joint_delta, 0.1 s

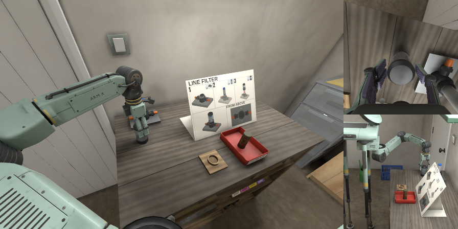R joints -52 110 82 108 -111 -91 -160, 680 -41 89, 0 1 -100, 98 22 0, 71. Torso joints 618. Base. Head -21 39. Camera 236 -31 509, 73 -28 -63, -36 -93 0

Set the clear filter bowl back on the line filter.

R499494506506508506498500 B500500500 E501500
